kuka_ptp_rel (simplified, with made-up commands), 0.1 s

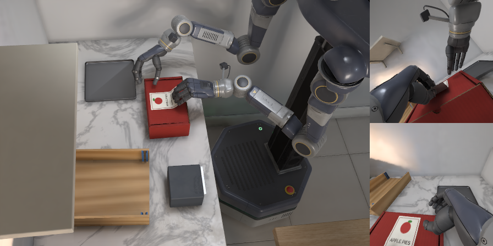R joints 5 11 6 103 28 -68 23, 535 -163 114, 23 63 -74, 94 -34 0, 40, tips 15 20 124, 21 75 125, 4 74 125, -12 75 122, -28 76 109. L joints -51 -2 -6 97 -78 -47 79, 449 -75 111, 72 -16 -67, -66 11 -74, 0, tips 15 -41 123, 21 -51 125, 4 -52 124, -12 -48 121, -28 -49 109. Torso joints 557. Base. Camera 758 767 1321, -21 -50 -84, -95 30 6

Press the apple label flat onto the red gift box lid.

R: PTP_REL {A1 -0.94, A2 -0.05, A3 -0.66, A4 -0.10, A5 -1.07, A6 0.80, A7 1.39}
R: GRIP(40.6)
L: PTP_REL {A1 0.17, A2 0.39, A3 0.10, A4 0.57, A5 2.36, A6 -0.22, A7 -2.14}
L: SET_thumb({thumb_x 0.0, thumb_y 3.0, thumb_z 1.0})
L: SET_index({index_x 0.5, index_y -3.0, index_z 1.0})
L: SET_middle({middle_x 0.0, middle_y -2.0, middle_z 0.5})
L: SET_little({little_x 0.0, little_y -1.0, little_z 0.0})
